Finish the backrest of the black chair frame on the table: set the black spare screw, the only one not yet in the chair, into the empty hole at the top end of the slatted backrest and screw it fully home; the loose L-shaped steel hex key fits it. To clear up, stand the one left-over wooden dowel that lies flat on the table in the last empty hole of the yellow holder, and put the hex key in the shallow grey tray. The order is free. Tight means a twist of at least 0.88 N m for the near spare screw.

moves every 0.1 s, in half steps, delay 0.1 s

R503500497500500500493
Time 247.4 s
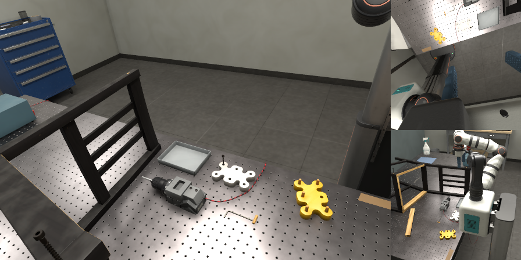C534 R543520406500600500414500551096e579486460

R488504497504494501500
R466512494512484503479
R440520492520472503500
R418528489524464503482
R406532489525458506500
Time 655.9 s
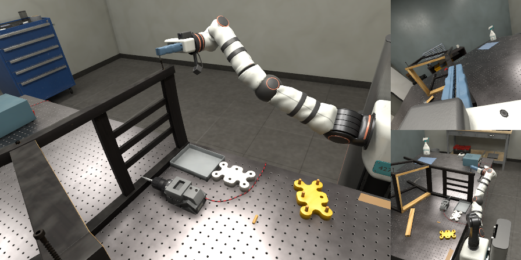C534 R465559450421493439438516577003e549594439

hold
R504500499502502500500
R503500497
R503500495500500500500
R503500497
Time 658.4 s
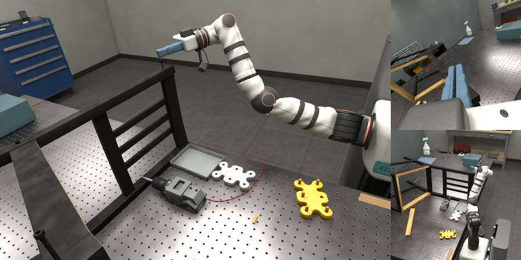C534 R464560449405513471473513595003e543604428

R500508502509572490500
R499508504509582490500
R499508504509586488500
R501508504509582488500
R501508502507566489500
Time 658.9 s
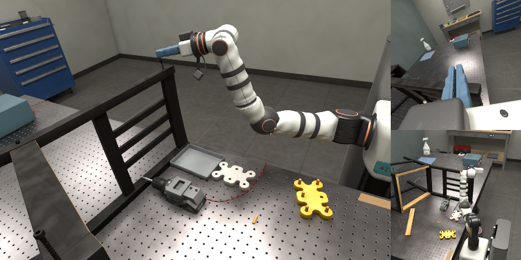C534 R464560450408520533535506594003e542607414

R501508502504554491500
R503508503504550493500
R502506500503534495500
hold
R502506500496490499500
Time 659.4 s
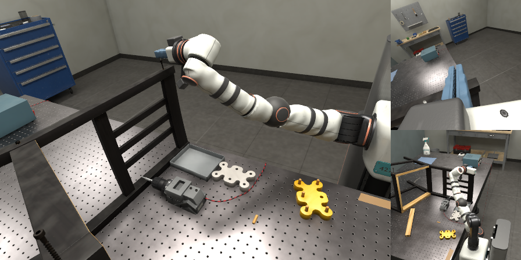C534 R464560451435521573574498567003e548595409

R502506499496474501500
R502506499496466501500
R502506499496468501500
R502504499496474501500
R503504497498478501500
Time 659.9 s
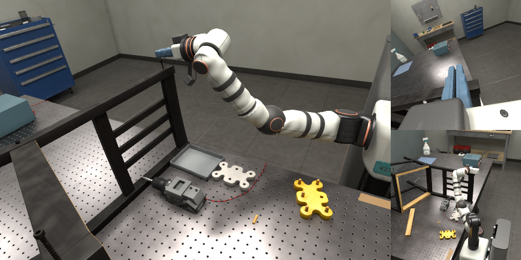C534 R464560451417520552554503584003e544605409

R503504497498486500500
hold
hold
R502496499500498498500
R502490499498488500500
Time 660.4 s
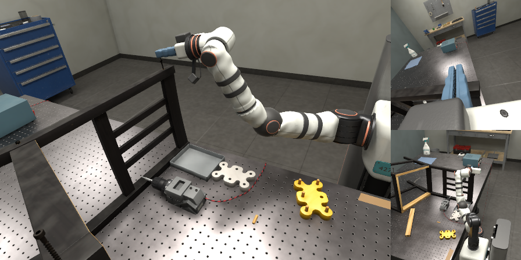C534 R464560450413520545547504588003e543606410

R500492498493456503500
R501494496490422508500
R501494494489404512500
R505494495488402516500
R511494496488426518500
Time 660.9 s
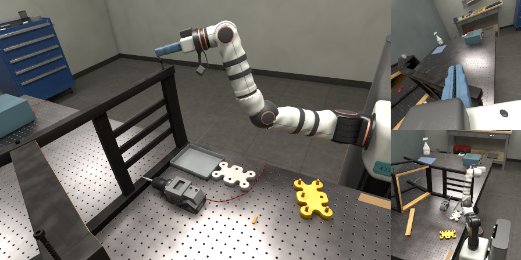C534 R463559450402516486488512599003e544601426

R511496498490452518500
R505498495490466516500
R502498499489468514500
R503500503489468514500
R508500500491474512500
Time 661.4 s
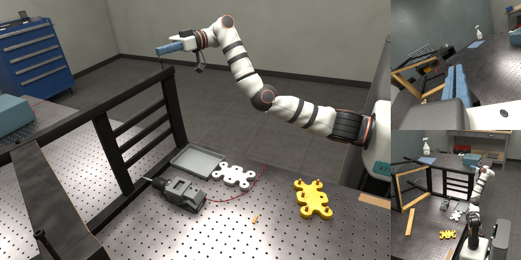C534 R464558449417498445445516582003e549594437

R505504497494488507500
R503504495500500502500
R504502493
R505502495
hold
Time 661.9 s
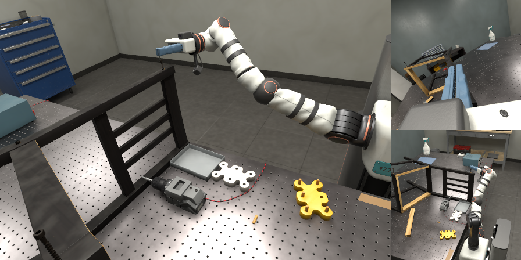C534 R465559449421493439439515577003e549595439

hold
R503502497500502500500
R503504497500506500500
R502504499502506500500
R502502499502504499500
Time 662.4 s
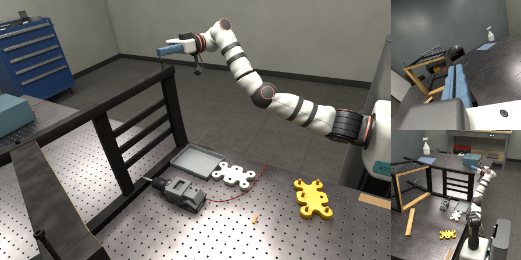C534 R465559450419493441441515579003e546601438

R504502499502504499500
R504504499503504497500
R502504499503504495500
R503506497506504493500
hold
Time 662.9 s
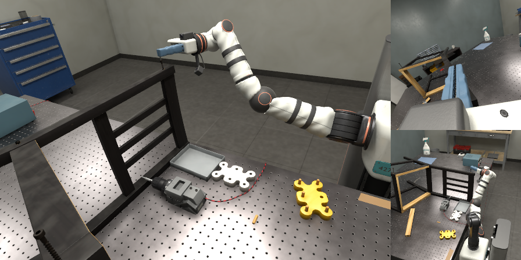C534 R465560450417496444444515581003e546601437

hold
R500502498503502495500
R501504496507502489500
R501506496507504487500
R501506496507506487500
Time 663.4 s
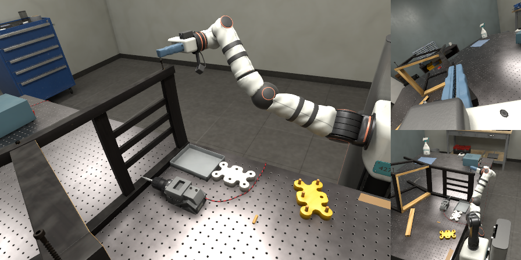C534 R465560449416503446447515583003e548595435

R500506498507516487500
R498506500509528488500
R498508500509544490500
R500506500508556492500
R500506500508562492500
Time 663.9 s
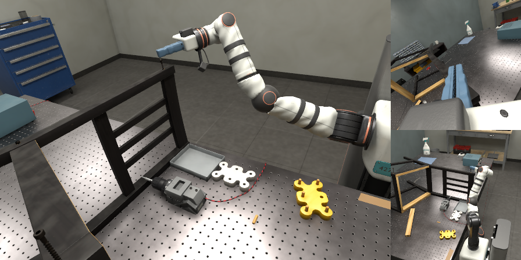C534 R464560449407513466467514594003e545600429

R500508502509572490500
R499508504509582490500
R499510504509586488500
R501508504509582488500
R501508504507568489500
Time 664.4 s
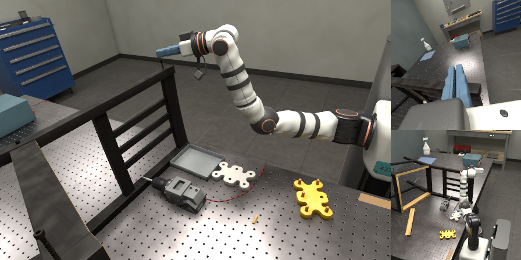C534 R464560450407519533534506594003e542607414

R501508502504554491500
R501508502504548493500
R502506500503534495500
hold
R502508500496492499500
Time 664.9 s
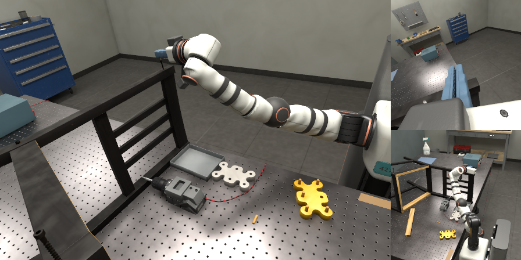C534 R464560451434520573574498567003e548595409

R502506500495474503500
R502506499495466503500
R502506499496468501500
R502506499496474499500
R502504499496478499500
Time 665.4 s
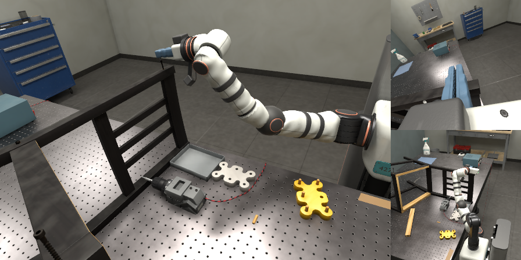C534 R464560450419520555556502583003e544604409

R502504499498486500500
hold
R502504499
hold
hold
R502498499499498498500
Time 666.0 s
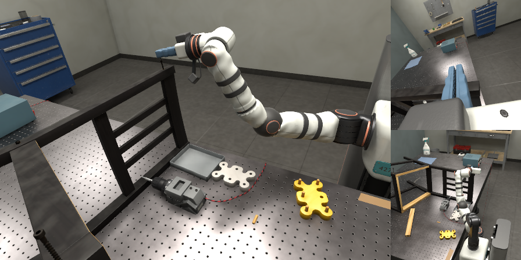C534 R464560450413520545547504588003e543606410

R502492499499494498500
R500492498495464503500
R501494496490426508500
R501494496489406512500
R503494497489404514500
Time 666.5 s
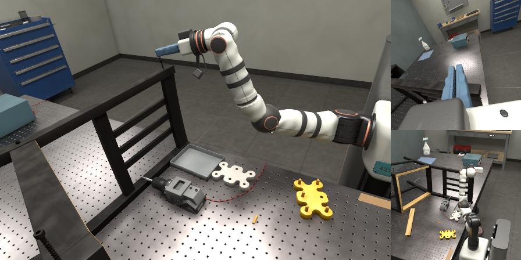C534 R464559450404520518520508598003e543605416

R509494496488422518500
R512494494490446518500
R507496496490462516500
R505498497489468514500
R504500501489470514500
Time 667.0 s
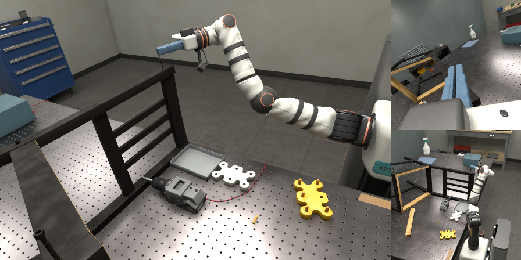C534 R465558449412503452453515587003e547598434

R504500501491470514500
R504502499494482509500
R507502497497498503500
R503504495502504500500
R504502493
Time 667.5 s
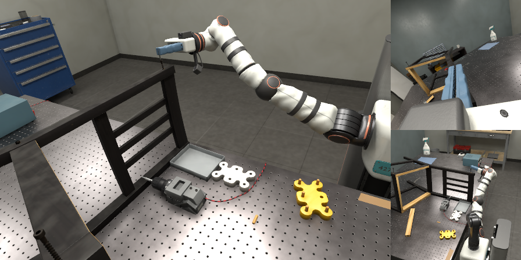C534 R465559450421493439438516577003e550594439

hold
hold
R501504496498502500500
R501506496500504500500
R503504497502506500500
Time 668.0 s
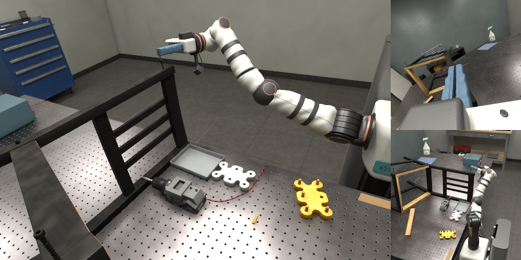C534 R465559450421493439439515578003e548597438

R504504499500506498500
R504504499501504496500
R504504499503504497500
R503504497505504495500
R503504497506504493500
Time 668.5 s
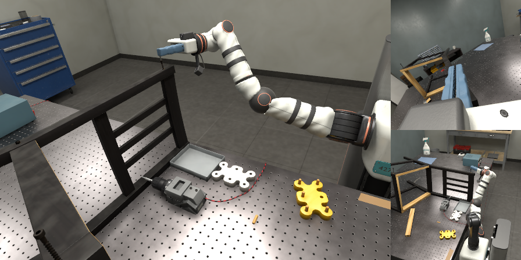C534 R465560450417495444444515581003e546602437

hold
hold
hold
R500504498503500495500
R501504496507502489500
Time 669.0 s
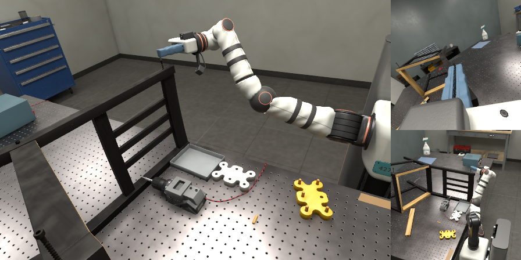C534 R465560450417498445445515582003e546601437

R499506496509504488500
R499506496509506488500
R500506498507516487500
R498508500507530487500
R498508500509544490500
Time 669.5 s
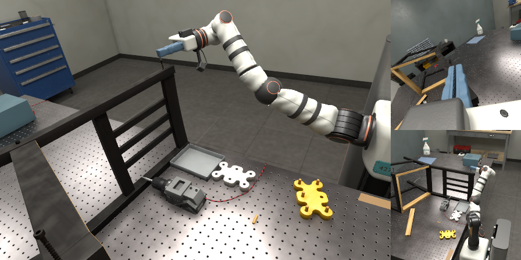C534 R465560449412510454455515588003e547596431

R500506500508554492500
R500506500508562492500
R500508502509574490500
R499508504509584488500
R499508504509586488500
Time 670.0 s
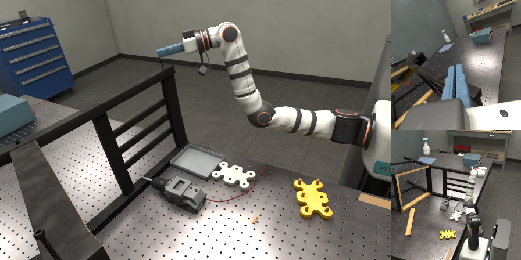C534 R464560450402518510511509599003e542608418

R501508504509580488500
R501508502507568489500
R501508502504556491500
R501508502504550493500
R502506500503532495500
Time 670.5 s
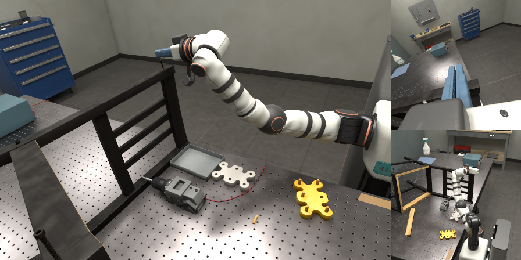C534 R464560451428520567568500573003e546598408

hold
R502506500496490499500
R502506499496472501500
R502506499496466501500
R502506499496468501500
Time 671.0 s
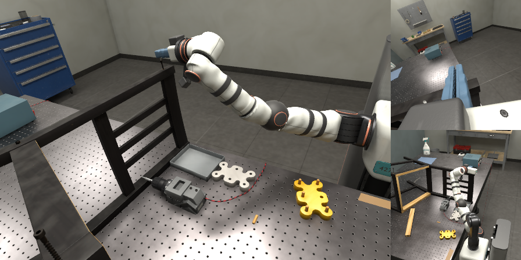C534 R464560451424521561563501578003e545603408

R502506499496474501500
R502504499498478500500
R503504497499488498500
R502504499499496498500
hold
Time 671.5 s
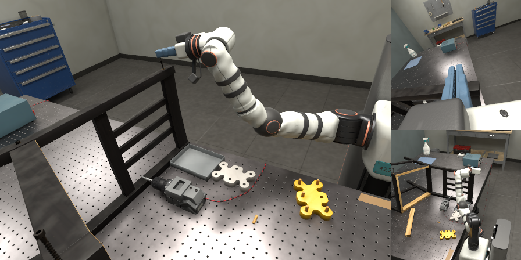C534 R464560450413520545546504588003e543606410

hold
R502496499499498498500
R502490499498490500500
R500492498493456503500
R501494496490422508500
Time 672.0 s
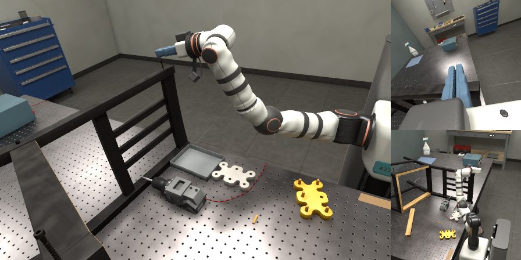C534 R464559450412521542543504590003e544604411

R501494494489406514500
R505494497490406516500
R511494498490426516500
R511496496490450518500
R505498495490464516500
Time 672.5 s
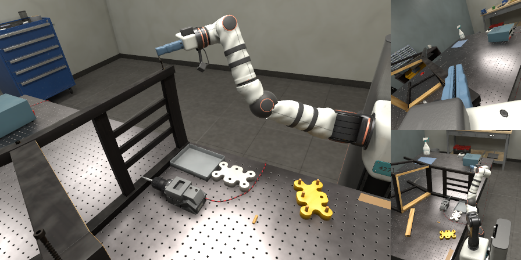C534 R464558450408509462464514592003e545600431

R502500499489468514500
R504500501489470514500
R506500501491472512500
R504502499494486507500
R507502496500500502500
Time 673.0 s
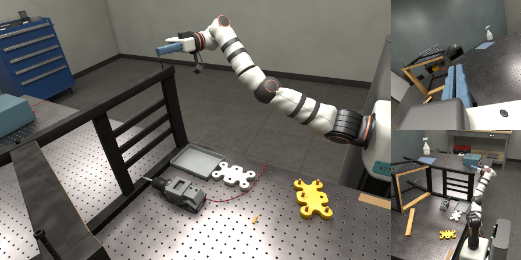C534 R464559450421494439438516577003e551592440

R504504493502504500500
hold
hold
hold
R503504497500502500500
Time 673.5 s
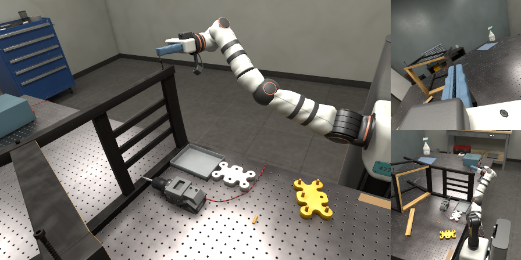C534 R465559450421493439439515578003e549596439

R503506497500504498500
R504504499500506498500
hold
R507504497502504499500
R506502499502506499500
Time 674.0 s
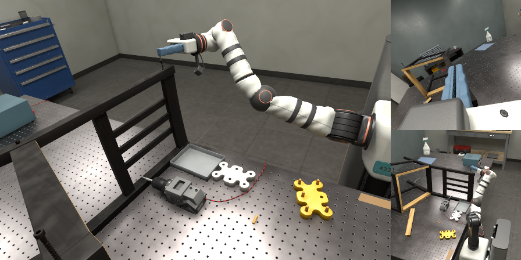C534 R465559450419493442442515580003e546601438

R504502499503504495500
R503500497506502493500
R505500497
hold
hold
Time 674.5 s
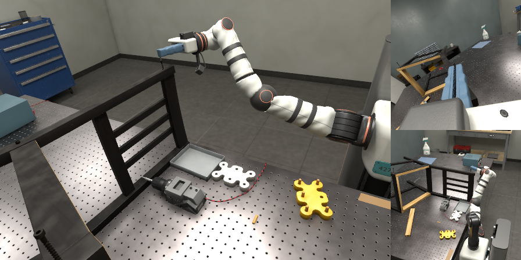C534 R465560450417498444445515582003e546600437

R504500499
hold
hold
R502504499503502495500
R501504496507504489500
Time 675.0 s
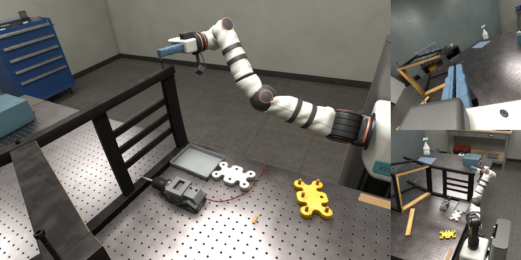C534 R465560450417498444445515582003e546600437

R501506496507504487500
R501506496507506487500
R500506498509516488500
R498506500509528488500
R498508500509544490500
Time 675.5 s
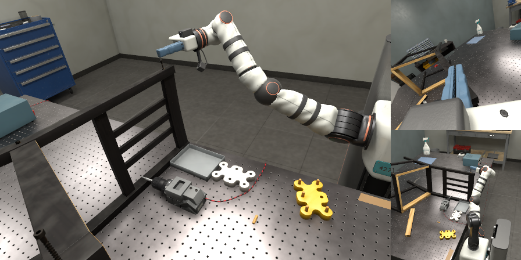C534 R465560449412510454455514588003e547596431

R500506500508556492500
R500506500508562492500
R500508502509572490500
R500508502509582490500
R499508504509586488500
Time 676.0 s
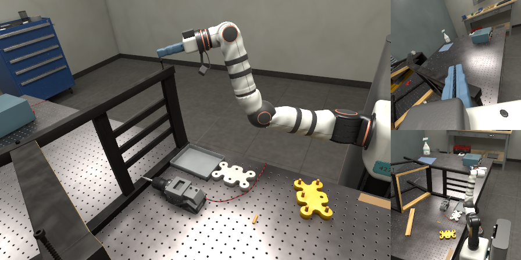C534 R464560450402517502503510599003e542608422

R499508504509582488500
R501508502509568490500
R501508502506556491500
R501508502504550493500
R502506500503532495500
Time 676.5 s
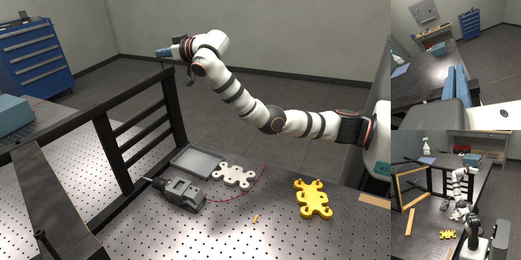C534 R464560450425520563565500576003e545601408

hold
R502506500496490499500
R502506500494472501500
R502506499496466501500
R502506499498468501500
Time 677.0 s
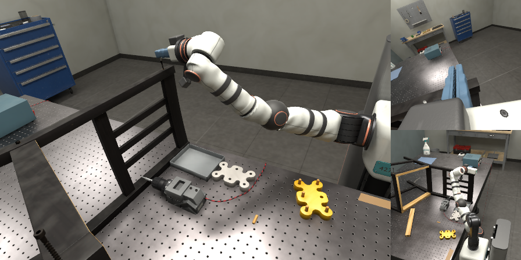C534 R464560451427521564566500575003e546600408

R502504499498474501500
R502504499496478501500
R502504499498486500500
hold
hold
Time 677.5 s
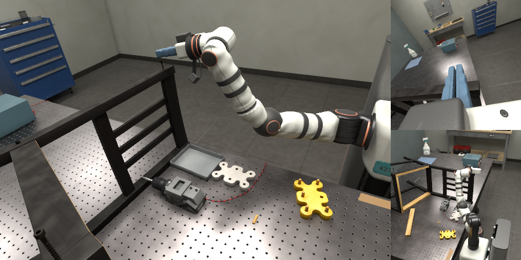C534 R465560450413520544546504589003e543606411

R502496499
R502490499499490498500
R500492498493456503500
R501494496488420507500
R501494496489406512500
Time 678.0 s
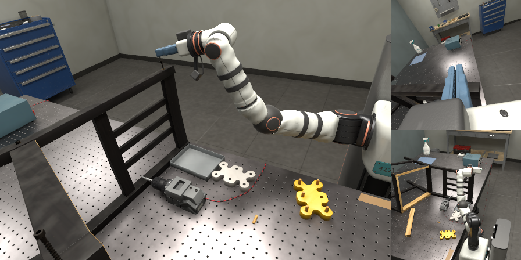C534 R464559450405521523525507597003e543604417

R507494497490406516500
R511496498490426518500
R509496498488450518500
R505496495488464516500
R505498497489468514500
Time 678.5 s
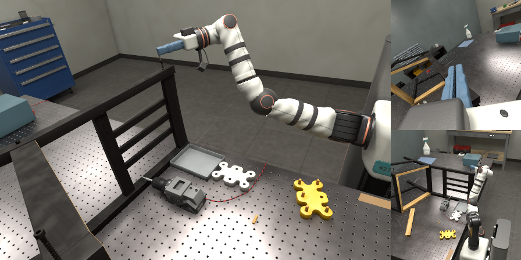C534 R465558450410505456457515589003e546599433

R503500503489470514500
R506502501491472514500
R504504499
R505504495500500502500
hold
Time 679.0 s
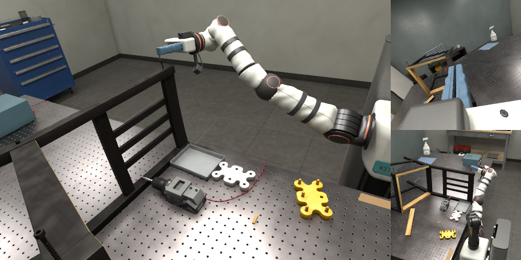C534 R465559450422492438438516576003e549595439

hold
R504500499500500500500
R504500499
hold
hold
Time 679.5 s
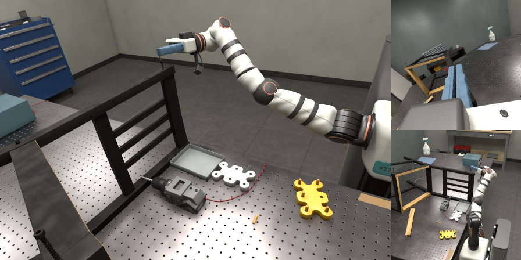C534 R465559450421493439439515577003e549596439

hold
hold
R503502497500502500500
R503504497500504500500
R503504497500506500500
R505502497502506499500
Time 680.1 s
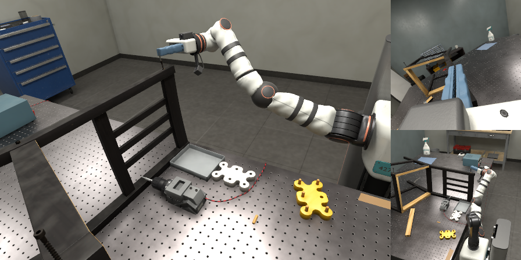C534 R465559450420493441440515579003e546601438

hold
R506504499503504497500
R504504499503504495500
R503504497506504493500
hold
